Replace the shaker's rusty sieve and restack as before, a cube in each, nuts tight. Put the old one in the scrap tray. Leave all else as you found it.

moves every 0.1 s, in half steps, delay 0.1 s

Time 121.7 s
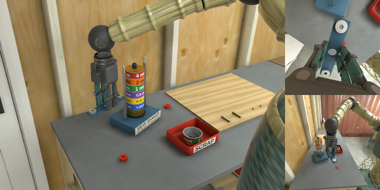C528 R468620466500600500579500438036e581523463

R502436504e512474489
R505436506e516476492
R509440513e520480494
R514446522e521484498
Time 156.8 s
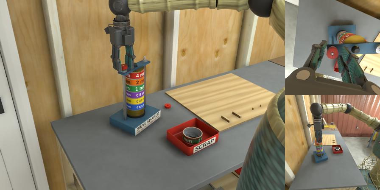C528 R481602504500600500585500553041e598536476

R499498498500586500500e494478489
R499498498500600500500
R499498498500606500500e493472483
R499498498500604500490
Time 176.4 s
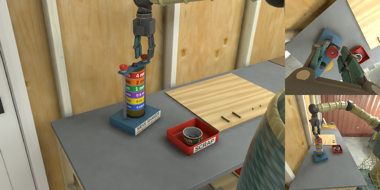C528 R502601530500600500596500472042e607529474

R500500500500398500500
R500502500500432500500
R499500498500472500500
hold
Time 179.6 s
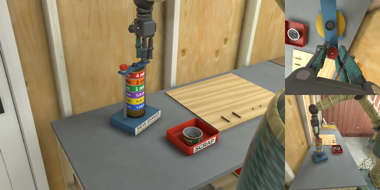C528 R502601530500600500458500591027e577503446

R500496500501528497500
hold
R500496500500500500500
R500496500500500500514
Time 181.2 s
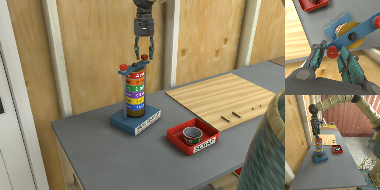C528 R502601530500600500401500488042e591509457

R500502500500392500500e530528532
R499500498500390500500
R500500500497392499500
R500500500499392498500e526534529
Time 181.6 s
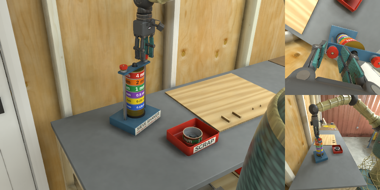C528 R502601530500600501442500418042e598514464

R499500498500390500500
R499500498498392501500
R499500498500392500500
R499500498500390500500e518532522
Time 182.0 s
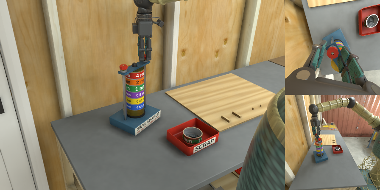C528 R502601530500600500520500402042e603521469

R500500500500392500500
R501502502500396500500
R500500500500396500500e512528519
R498500496499396498500
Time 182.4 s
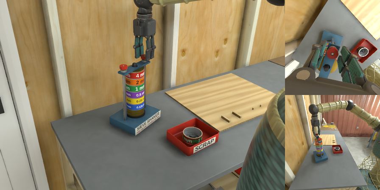C528 R502601531500600500586500448042e607527473

R499500498499394498500e510528515
R500500500498396501500
R500500500498420501500
R499500498500462500500
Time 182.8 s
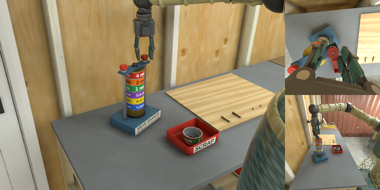C528 R502601530500600499597500524042e609533477

hold
hold
hold
R500500500500506500481
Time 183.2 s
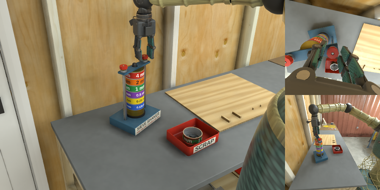C528 R502601530500600500592500540042e609534477

R500500500500516500500
R499498498500550500500e498494496
R499498498500586500500
R499498498500602500500
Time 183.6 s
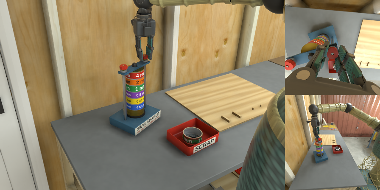C528 R502601530500600499597500523027e609533477

R499498498502604499493e491474487
R499498498502604499504
R500498500500604500500
R499498498500606500500e486474482
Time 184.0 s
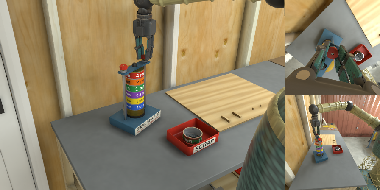C528 R502601530500600500585500448027e607528474

R499498498502608499500
R499498498502610499500
R497498499502608499500e480472479
R498498501502608499500
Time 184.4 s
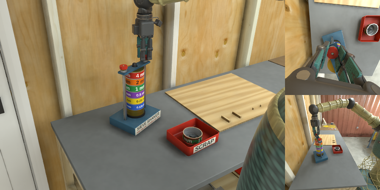C528 R502601530500600500520500402027e603521469

R500498500500608500500
R500498500502610499500e475470475
R500498500502610499500
R500498500502610499500
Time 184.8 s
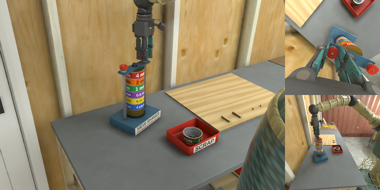C528 R502601530500600500442500418027e598515465

R498498501502610499500e467474468
R498496501502610499500
R500496500502610499500
R500496500502610499500e462476466
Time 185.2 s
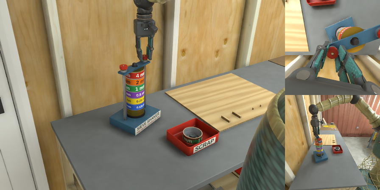C528 R502602530500600500401500488027e591510458

R500496500502608499500
R500496500502608499500
R500496500501610497500e455484465
R500496500501610497500
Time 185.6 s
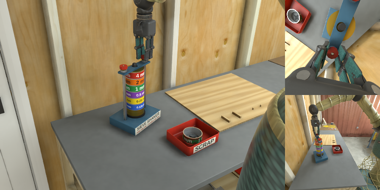C528 R502602530499600500424500565027e583505450

R500496500502606499500
R500496500502576499500
R500496500502534499500
hold
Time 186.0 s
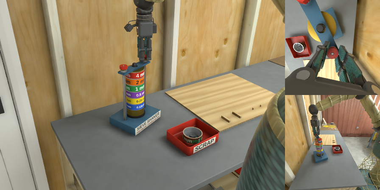C528 R502602530500600500487500599027e574503444

hold
R500496500500494500515
R500496500500480500500
R501498497502446499500e525504518
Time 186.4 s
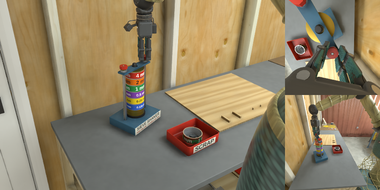C528 R502601531500600499489500599032e574503443

R501502497501410497500
R500502500499394498500
R498500501498390501500
R500500500498390501500e548516540
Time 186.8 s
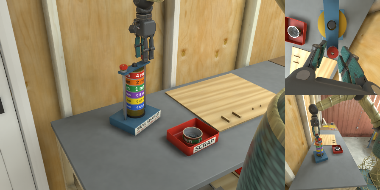C528 R502601530501600500436500577042e580504449

R502500499500392500500
R500500500500390500500
R499502498500392500500e538526534
R499500498500390500500
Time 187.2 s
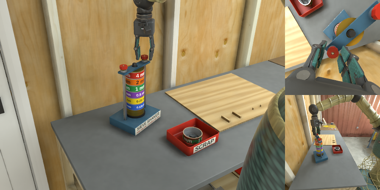C528 R502601530500600500400500504042e589508456

R500500500500392500500
R500500500500392500500e530530532
R499500498499390498500
R500500500499390498500
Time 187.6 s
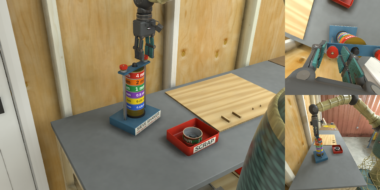C528 R502601530500600501429500430042e597514463

R500498500498392501500e526530529
R499500498498390501500
R500502500500392500500e522532525
R499502498500392500500
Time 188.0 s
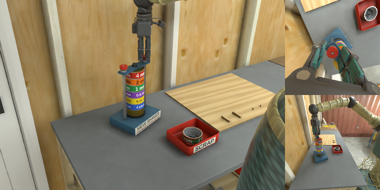C528 R502601530500600500505500400042e603520469

R499500498500390500500
R500500500500392500500e515530519
R500500500500396500500
R500500500499396498500e511530517
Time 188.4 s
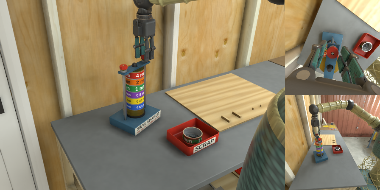C528 R502601530500600500582500443042e607528474

R499500498499396498500
R499500498500396500500
R499500498500396500500e512526514
R500498500500428500500
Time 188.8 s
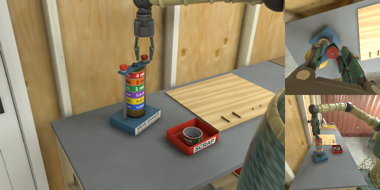C528 R502601530500600500600500509042e609532476

R500502500498470501500
hold
hold
R499498498500506500478
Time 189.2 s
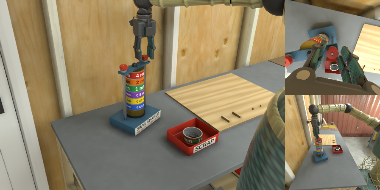C528 R502602530500600499591501541042e610535478

R500498500500518500500
R500498500502552499500
R499498498502586499500e492480489
R499498498500602500500
